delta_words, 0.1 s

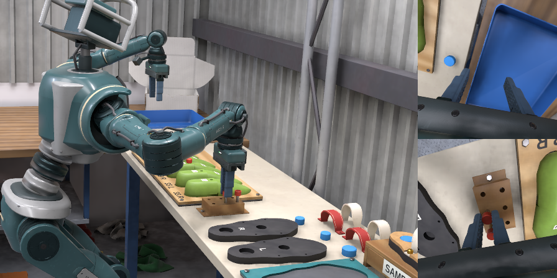R 77 570 1708, 0 100 0, -34 0 94, 17. L -169 463 2441, 1 100 0, -43 0 90, 60. Base. Camera 633, 1 24 97, 100 -5 0

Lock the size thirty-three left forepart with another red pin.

R up 16 close 17 L right 0 B500500500
